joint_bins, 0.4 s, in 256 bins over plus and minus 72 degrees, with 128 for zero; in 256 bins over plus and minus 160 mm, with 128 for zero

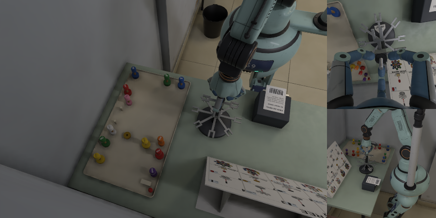R joints 14 16 126 2 33 -68, 364 -93 976, -1 0 -100, 61 79 -1, 34, tips 0 -25 133, 22 12 132, -22 13 132. Torso joints 313. Base. Camera 775 -110 1677, -41 -20 -89, -32 94 -7

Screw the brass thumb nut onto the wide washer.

128 122 126 128 136 128 61 128 128 128 128 128 128 128 128 128 128 128 128 128
